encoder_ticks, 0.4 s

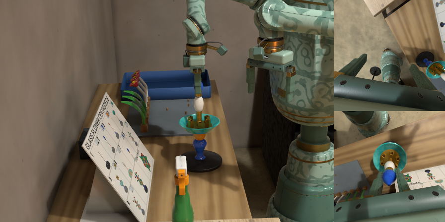R joints 114 4 -119 82 141 -81 114, 469 -2 276, -2 -1 -100, 41 91 -2, 31. L joints 117 67 -103 110 -118 118 -152, 409 345 360, -1 0 -100, 42 -91 0, 110. Torso joints 423. Base. Camera 1117 1500 847, -31 -88 -37, -94 35 -4
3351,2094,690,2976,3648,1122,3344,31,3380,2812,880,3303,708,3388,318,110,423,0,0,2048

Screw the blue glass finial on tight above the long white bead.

3355,2095,675,2979,3656,1144,3691,21,3378,2812,880,3303,708,3386,319,110,424,0,0,2048
